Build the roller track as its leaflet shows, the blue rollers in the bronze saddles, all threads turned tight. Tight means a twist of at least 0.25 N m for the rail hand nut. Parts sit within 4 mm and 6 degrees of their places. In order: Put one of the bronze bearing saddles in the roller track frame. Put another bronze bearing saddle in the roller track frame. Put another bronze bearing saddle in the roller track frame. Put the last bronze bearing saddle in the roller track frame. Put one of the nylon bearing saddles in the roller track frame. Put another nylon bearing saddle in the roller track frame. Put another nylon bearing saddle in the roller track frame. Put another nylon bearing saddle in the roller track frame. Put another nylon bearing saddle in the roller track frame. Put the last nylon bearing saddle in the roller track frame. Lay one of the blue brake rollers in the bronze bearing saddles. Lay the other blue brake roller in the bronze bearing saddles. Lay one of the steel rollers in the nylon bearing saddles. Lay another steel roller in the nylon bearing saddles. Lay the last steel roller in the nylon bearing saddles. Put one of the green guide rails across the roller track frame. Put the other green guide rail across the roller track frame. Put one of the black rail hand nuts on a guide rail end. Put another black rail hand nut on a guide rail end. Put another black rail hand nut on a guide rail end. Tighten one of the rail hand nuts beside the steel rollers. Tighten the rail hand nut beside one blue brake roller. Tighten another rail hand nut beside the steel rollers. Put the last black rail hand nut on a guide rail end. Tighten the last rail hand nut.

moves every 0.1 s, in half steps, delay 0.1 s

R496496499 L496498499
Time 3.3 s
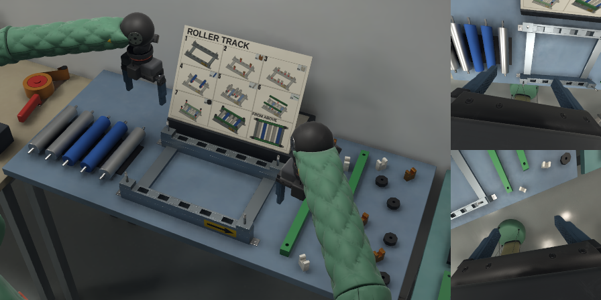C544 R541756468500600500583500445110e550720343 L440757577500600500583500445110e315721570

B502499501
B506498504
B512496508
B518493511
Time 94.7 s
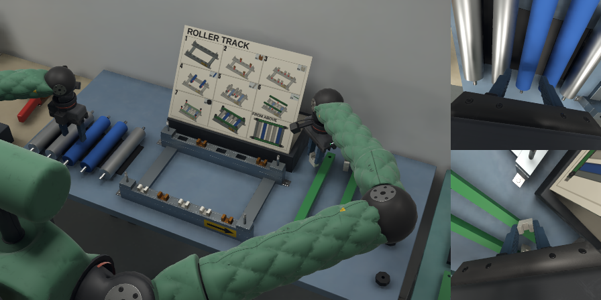C544 R562807563493600505451492587029e578723436 L377808590500600500591500458057e254748558

R469490452503464499500
R472494457501462498500
R473494464501462496500
R472494468503462497500
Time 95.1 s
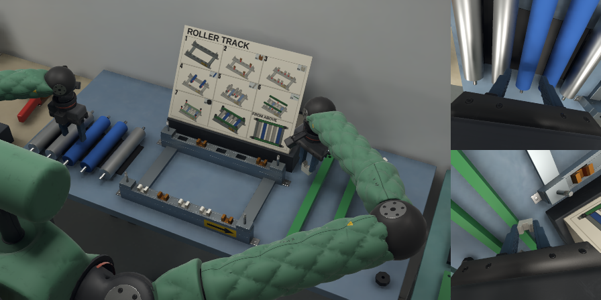C544 R556806553494600505429492570029e580724427 L377807589500600500591500458057e254748558

R471492470503462497500e501500492
R470492473503462499500
R470490478501462496500
R469492481501462496500
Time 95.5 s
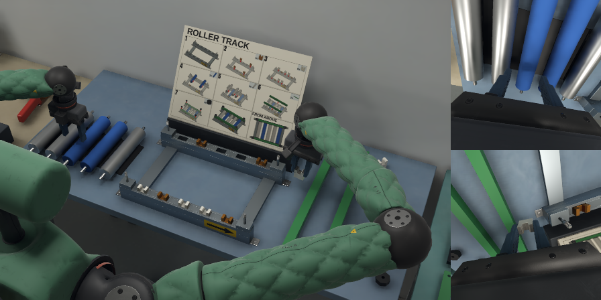C544 R550805547495600506412493547029e581724422 L377808589500600500591500458057e254748558

R469492486503462497500
R468494488503460499500
R467494492501462498500e497498518
R467494496501462496500e495492524
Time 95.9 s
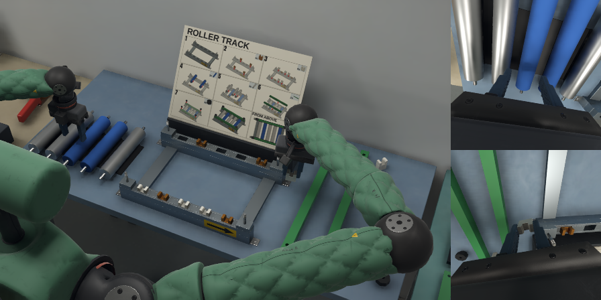C544 R543804544495600506402494520029e581725421 L377808590500600500591500458057e255748558

R466492500503462497500
R464494503503462497500
R468494505501464496500
R479496505501476498500
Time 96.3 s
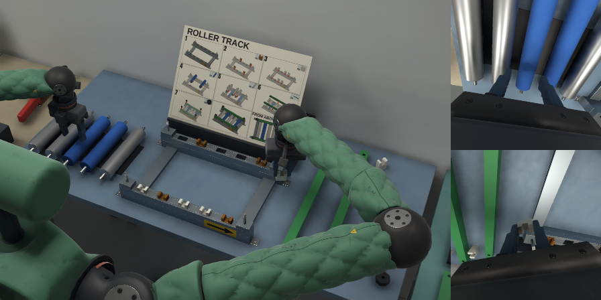C544 R536803544496600506400497492029e581723423 L377808589500600500591500458057e255747558

hold
hold
hold
R486494503501484498500
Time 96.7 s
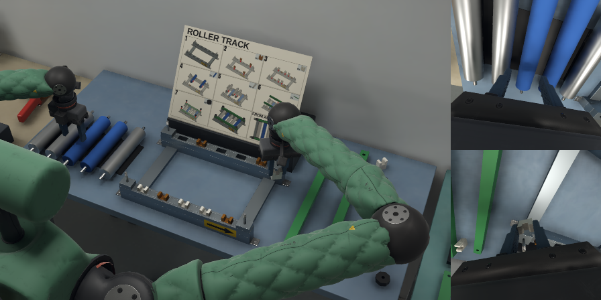C544 R533803545496600506402498482029e580723425 L377808590500600500591500458057e255747558

R470494512501468496500
R460494519502462494500e488492547
R460496521501462496500e485488550
R461494524501462496500
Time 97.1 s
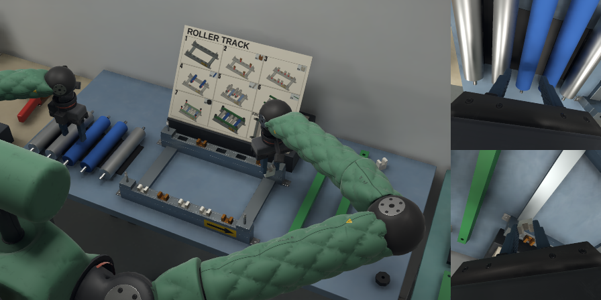C544 R527802548498600506408501461029e579722430 L377808590500600500591500458057e255747558

R463494524501462496500
R463494524503462497500
R462494522503462497500
R461494524501460496500
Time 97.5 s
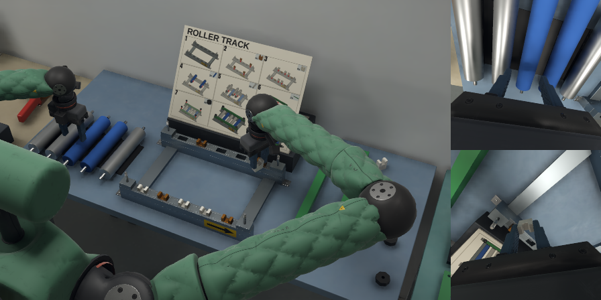C544 R519802554499600507422503437029e576720438 L377808590500600500591500458057e255748558

R463494524501462496500
R460494525501462496500e479496554
R463494524501462496500e480498552
R463494524501460496500e480500552
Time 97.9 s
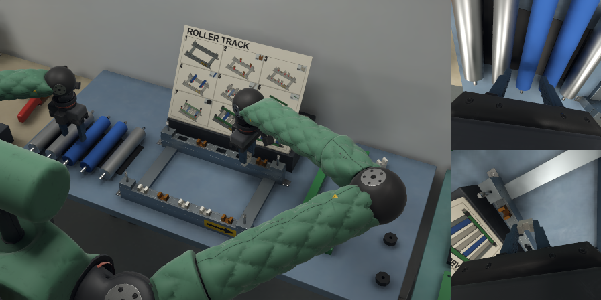C544 R511801559500600507444506418029e573720446 L377808590500600500591500458057e255748558

R464494522501462496500e481504549
R462496522501462496500e479504550
R461494524501462496500e476502551
R463492524501462496500
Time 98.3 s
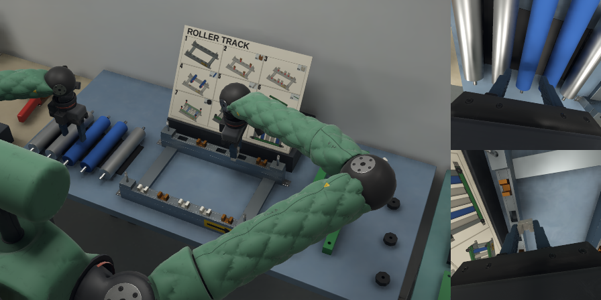C544 R503801565500600508469508405029e570719455 L377808590500600500591500458057e255748558

R462492526500460496500
R463494524500460496500
R463496524501462496500
R464496522501462496500
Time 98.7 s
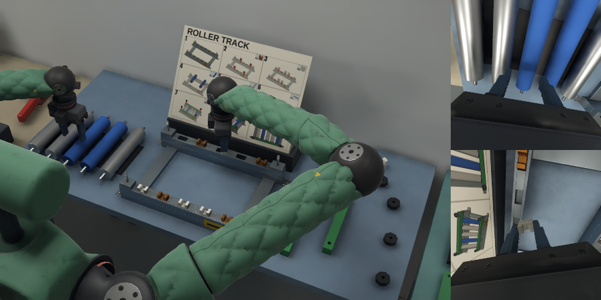C544 R495800571501600508498508400029e565718464 L377808590500600500591500458057e255748558

R461494524500462496500e472504549
R463494524500462496500e471500549
R460494525501460496500
R463494524501462496500
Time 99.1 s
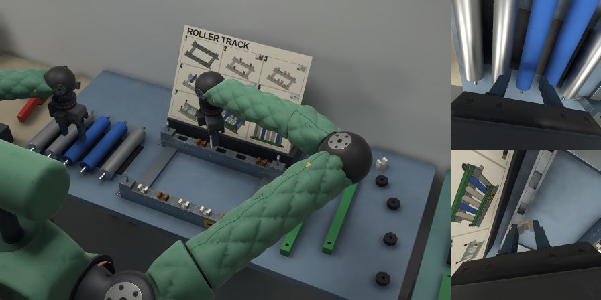C544 R486799577502600508527507404029e561718472 L377808590500600500591500458057e255747558

R463494524500462496500
R463494524500462496500
R464494522500462496500
R464494522500462496500
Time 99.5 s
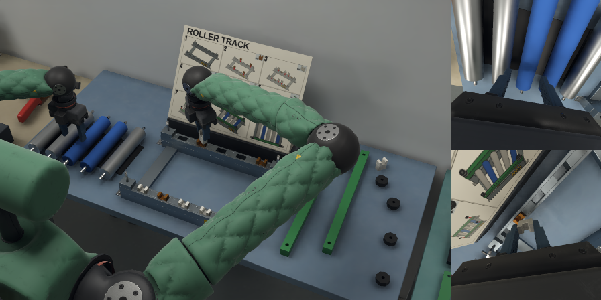C544 R478799582503600509552506415029e555718479 L377808590500600500591500458057e255747558

R463494524500462496500e466506545
R463494524500462496500e464504544
R463494524501462496500
R464496522500462496500
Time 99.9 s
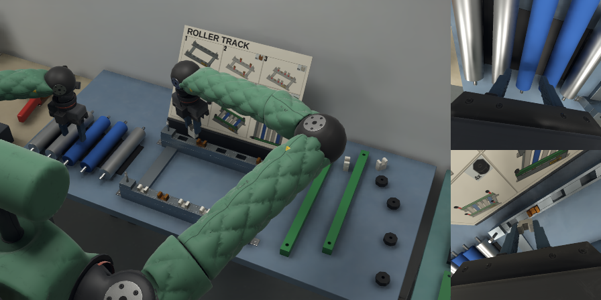C544 R470798588504600509574503433029e549718487 L377808590500600500591500458057e255747558

R469500520500464496500
R472508517500470496500
R478518513501476496500
R484530507501486498500
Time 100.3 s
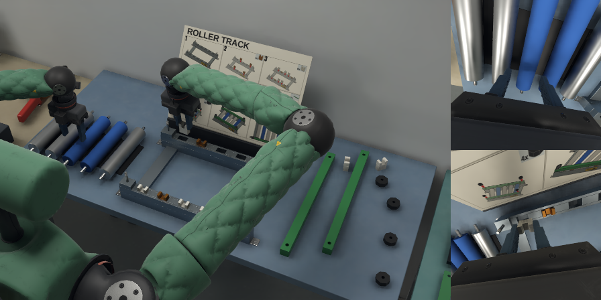C544 R463800593505599509589500453029e544720493 L377808590500600500591500458057e255748558

R492536503
R500526500
R501510498
hold
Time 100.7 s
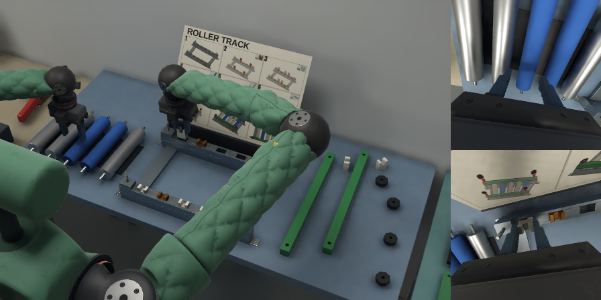C544 R462806594505599510590500457029e542723496 L377808590500600500591500458057e255748558

hold
hold
hold
R501500496500498500500
R501504496
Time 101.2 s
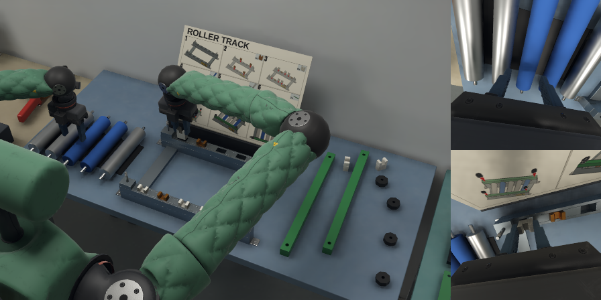C544 R462806594505599510590500457029e542724496 L377808590500600500591500458057e255748558

R501506496500498500500
R501506496e492506510
R501506496
R501506498
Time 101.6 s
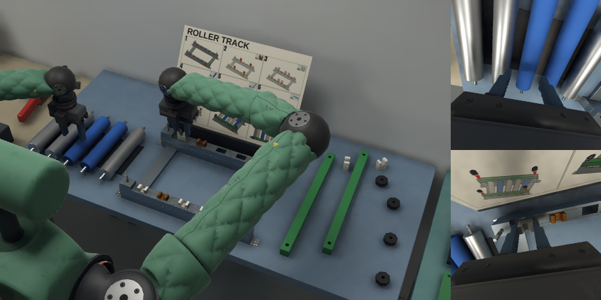C544 R462808594505599510591500458029e542724496 L377808590500600500591500458057e255747558

R501508498
R501508498
R501508496
R501508496
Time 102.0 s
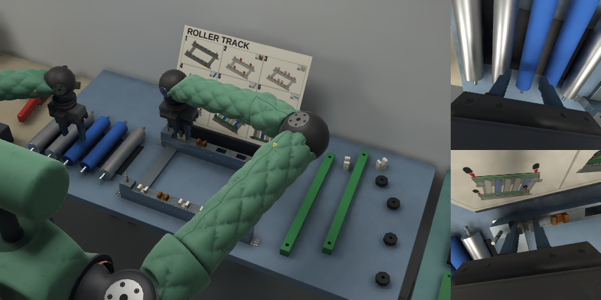C544 R462810594505599509591500458029e542725497 L377808590500600500591500458057e255747558

R501506496
R501506498
R501504498
hold
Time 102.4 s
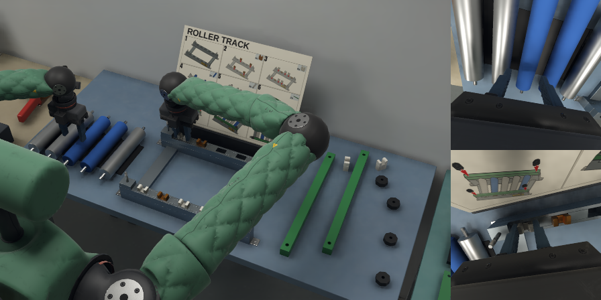C544 R462813594505599510591500458029e542726497 L377808590500600500591500458057e255747558

hold
R501498496500500500510
R501498496500500500509
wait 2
R501492498
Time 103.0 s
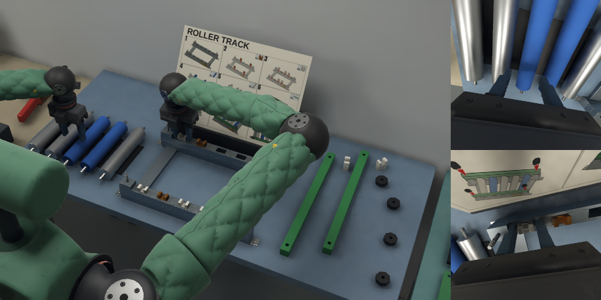C544 R462813594505599509591500458038e542726497 L377808590500600500591500458057e255747558

R504468495
R515442489500502500510
R546440475501512503500
R575456460500524504500
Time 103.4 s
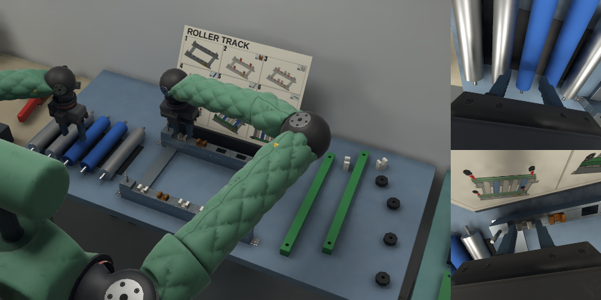C544 R463807593505599509591499458038e543723495 L377808590500600500591500458057e255747558

R593472452499530504500e551494440
R598480452499530504500e550496438
R597484449499530504500e548500437
R597484449499530504500
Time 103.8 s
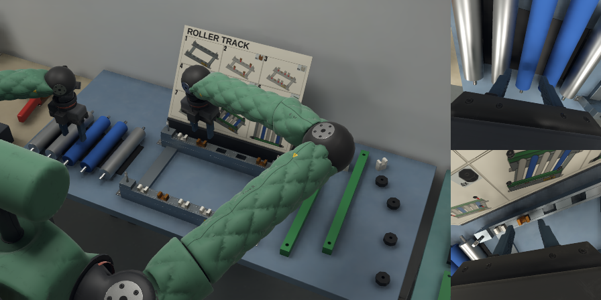C544 R481800584504600509581502441048e555720481 L377807589500600500591500458057e255747558

R597484449499530504500
R599484450499530502500
R601484449499530502500e537502431
R599484450497530503500
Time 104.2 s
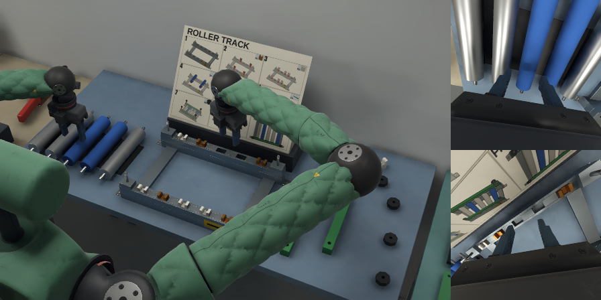C544 R502798574503600507565503424048e566721463 L377808590500600500591500458057e254747558

R599482450497530503500
R599486450499530502500
R599486450499530502500e527512435
R600484453497530501500e521506440
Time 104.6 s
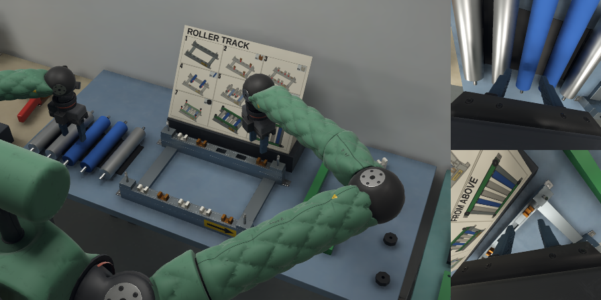C544 R523795564502600506547504412048e574722446 L377808590500600500591500458057e254748558

R605484461497532501500e517508451
R608486471499534502500e513510460
R609488489499534502500e509510478
R607490505497534501500e502510501
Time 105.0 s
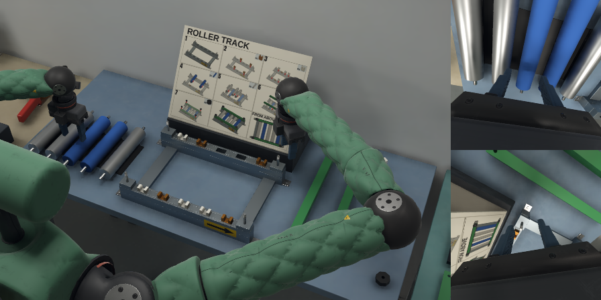C544 R545792556502600504525503403048e579723432 L377807590500600500591500458057e254747558

R603492522497534501500e496506522
R600494536497532501500e490506541
R595496549497530501500e486506559
R594502556498532499500e482512575
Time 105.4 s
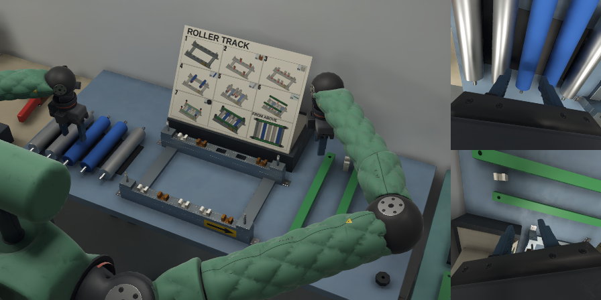C544 R567791560501600502501502400048e579724433 L377808590500600500591500458057e255748558

R584516554500532500500e481518576
R574536548500530500500e480524574
R557562535500520500500
R534578522501508498500
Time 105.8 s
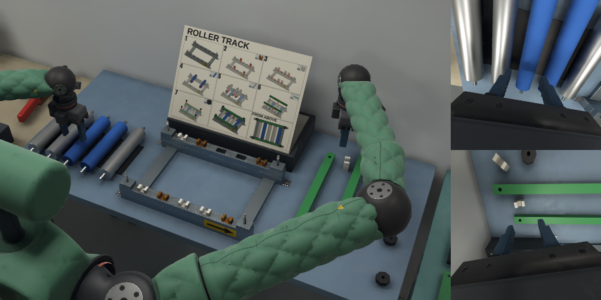C544 R586795571499600500478500402048e576726444 L377808590500600500591500458057e254748558

R518574509
R503550503
R498524499
hold
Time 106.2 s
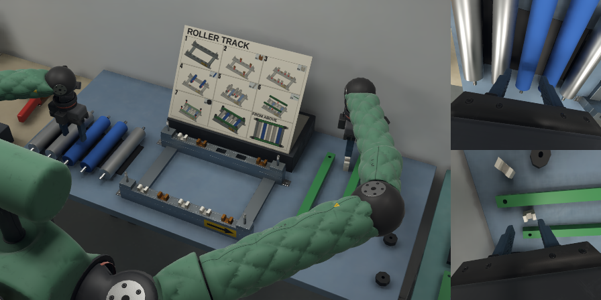C544 R591809574500600500474500403048e575733449 L377808590500600500591500458057e254748558

hold
hold
hold
hold
R500518489500496500500
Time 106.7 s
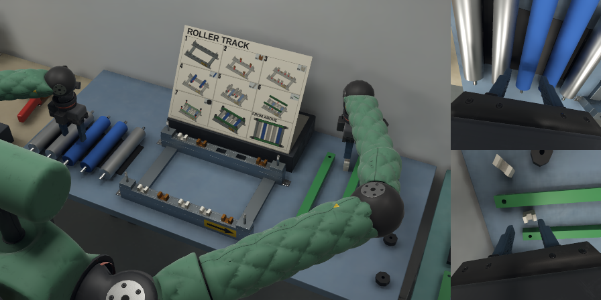C544 R591811575500600500474500403048e575733449 L377808590500600500591500458057e254748558

R499536480
R501542481500496500500
R499532491e495514518
R499522497e493512523
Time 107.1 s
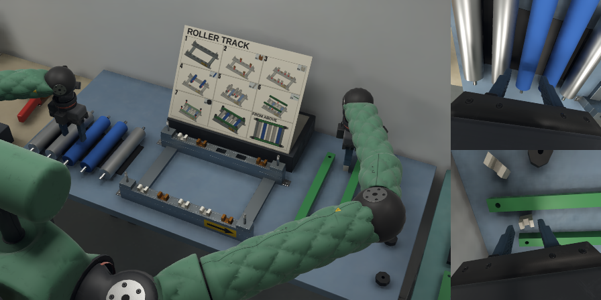C544 R591817572500600500477500403048e576736448 L377808589500600500591500458057e254748558

R498508499
R499502497
hold
R499496497500500500460
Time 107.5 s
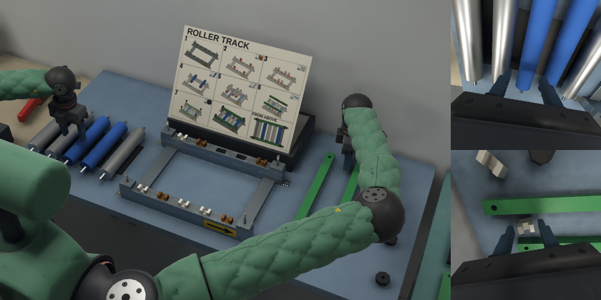C544 R590821572500600500477500403048e576737448 L377808590500600500591500458057e254748558

R499496497500500500460
R501496498500500500460
R501498498500500500465
R499498497
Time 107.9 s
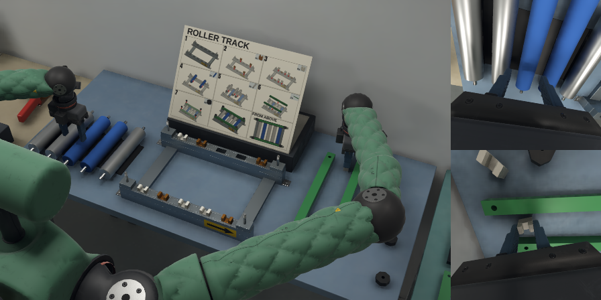C544 R591820572500600500477500403029e576737448 L377808590500600500591500458057e254748558

hold
R496482494
R493454491
R474440477500492500500
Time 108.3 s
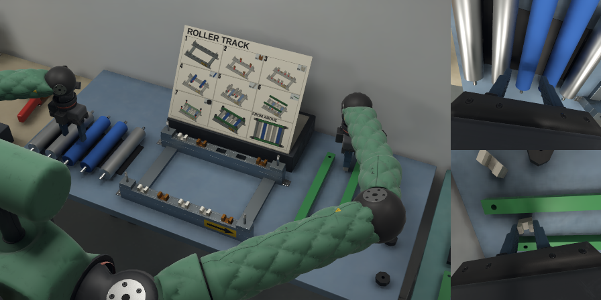C544 R590818572500600500477500403029e576736448 L377808590500600500591500458057e254748558

R446452456500478500500
R423468438500468500500e512484453
R416480429500466500500
R412486428499466502500
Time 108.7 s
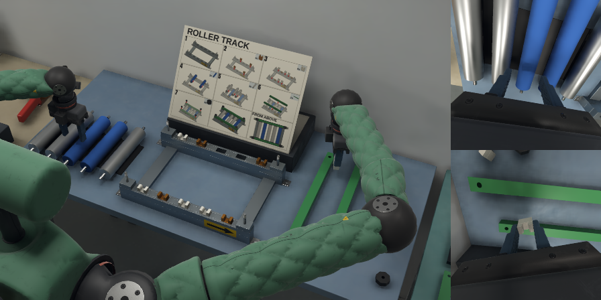C544 R578810562501600501494501400029e579732438 L377807589500600500591500458057e254748558

R410490427497464501500
R410490433497464501500e507498466
R406490438499462502500e504494472
R405488453499462502500
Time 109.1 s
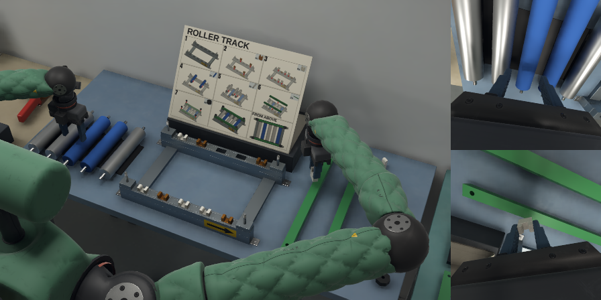C544 R559808548501600500520500402029e582731425 L377808589500600500591500458057e254748558

R402490471497462501500
R401492496497460501500
R402492520499460502500e486490565
R401492539500462500500e478484584
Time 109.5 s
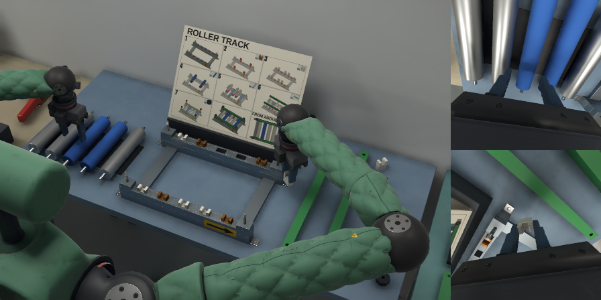C544 R539806544500600500547500412029e581729425 L377807589500600500591500458057e255748558

R408492555500464500500e473490597
R412494562500464500500e469496604
R411494569500464500500e463494608
R414494568502466501500e456494608
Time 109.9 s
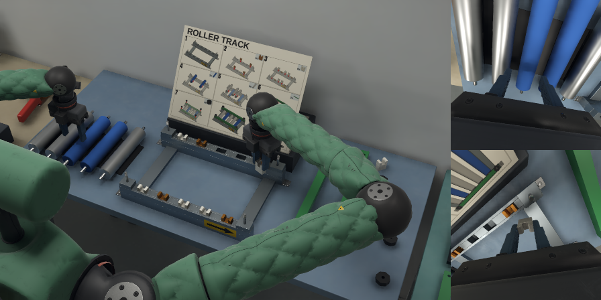C544 R520805556501600500568499427029e576726442 L377808590500600500591500458057e255747558

R411494569502466501500e453498606
R414492568502466501500e450502603
R418490567500466500500e447502599
R432496555500472500500
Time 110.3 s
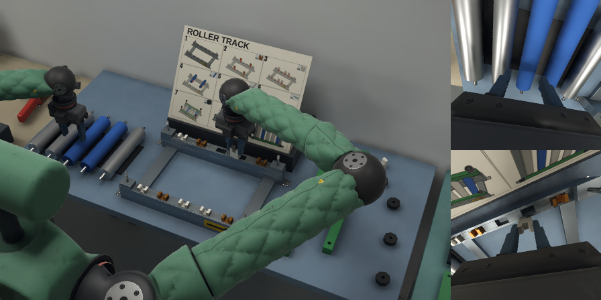C544 R501804572501600500585499447029e567724463 L377808590500600500591500458057e254748558

R454508536502482501500
R476514517502490501500
R494508504
hold
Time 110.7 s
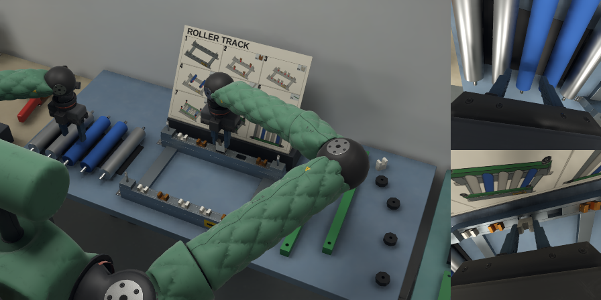C544 R493806579501600500590499457029e561725474 L377808590500600500591500458057e255748558

hold
R499498497
hold
hold
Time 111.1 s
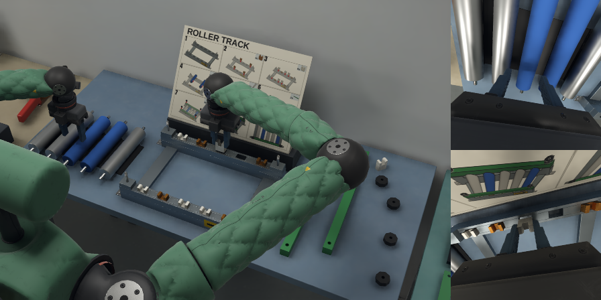C544 R492806579501600500590499457029e561725475 L377808590500600500591500458057e254748558

R503500499500498500500
R503504499
R501506498500498500500
R501508498
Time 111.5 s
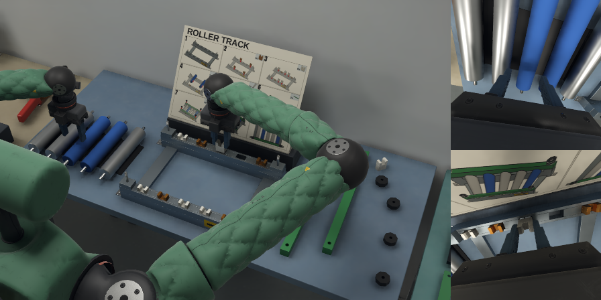C544 R493807579501600500591499458029e561726475 L377808590500600500591500458057e255748558

R501508498
R501508496
R500508496
R500508496
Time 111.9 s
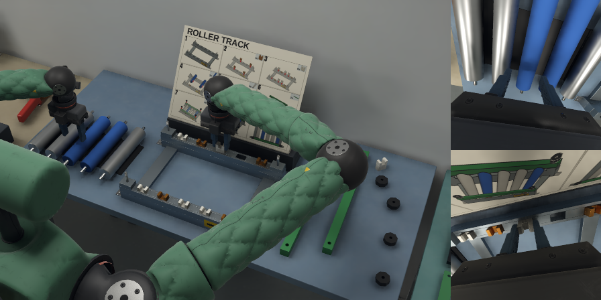C544 R493810579501600500591499459029e561727476 L377808590500600500591500458057e255748558

R501508498
R501508498
R501508498
R501506496
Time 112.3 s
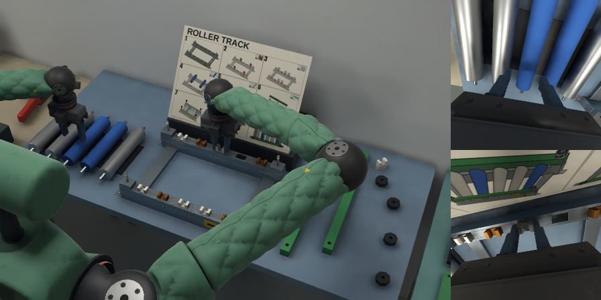C544 R492812579501600500591499459029e561728476 L377808590500600500591500458057e255748558

R501504496
hold
hold
R501498498
hold
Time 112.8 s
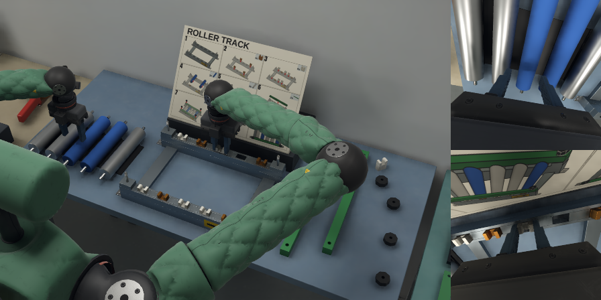C544 R492813579501600500591500459029e561729476 L377808590500600500591500458057e255748558

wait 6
R501498496500500500510
R501498496500500500509
hold
hold
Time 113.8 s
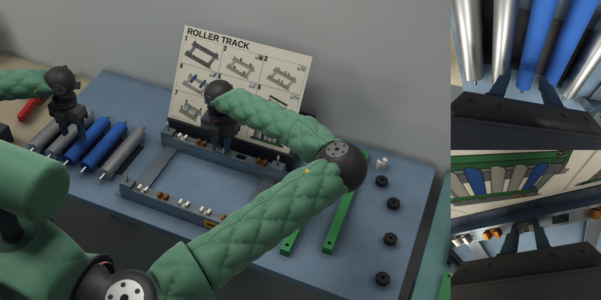C544 R493813579501600500591499459029e561729476 L377808590500600500591500458057e255748558

R501490498
R501462498
R504432495502500501496
R519410490
